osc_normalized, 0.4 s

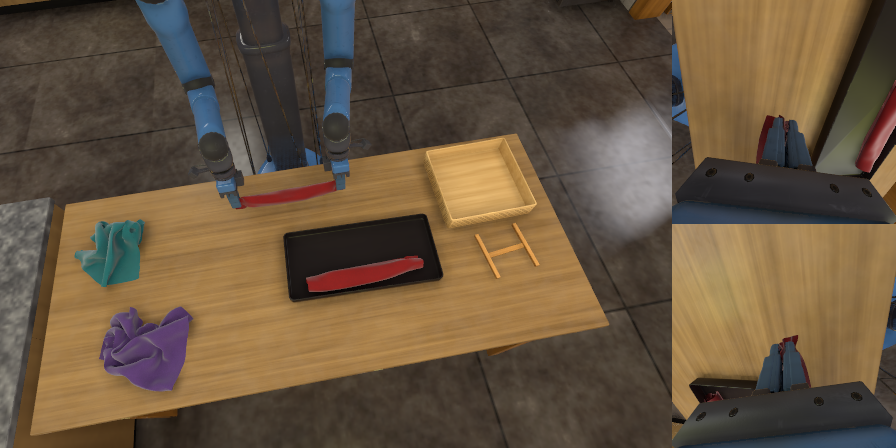R 390 -172 86, 21 0 -98, -98 0 -21, 8. L 389 159 84, 21 0 -98, 98 -1 21, 8. Base. Camera 1029 44 1121, -44 6 -90, 19 98 -2

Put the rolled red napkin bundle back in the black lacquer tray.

[0.140, 0.235, 0.060, 0.011, -0.149, -0.024, 0.84, 0.164, 0.234, 0.060, 0.002, -0.150, -0.015, 0.85, 0.000, 0.000, 0.000]
